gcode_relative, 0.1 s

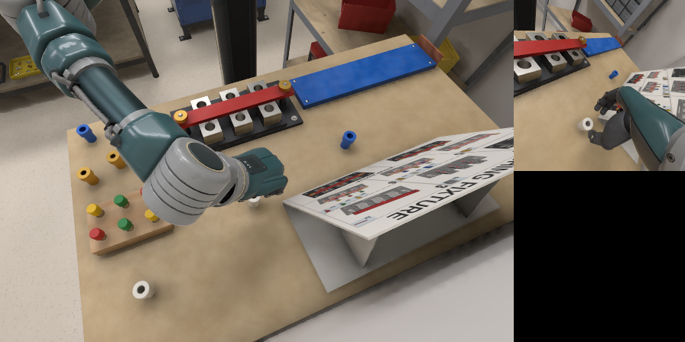R 569 -191 935, 0 0 -100, -34 94 0, 38, tips 14 20 124, 24 73 125, 6 73 125, -10 41 66, -21 39 59. Base. Camera 757 -260 1386, -43 17 -89, 37 93 0

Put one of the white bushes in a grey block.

G91 G1 X0.2 Y-0.1 Z-1.9 A0.0 B0.0 C0.0 S38.1
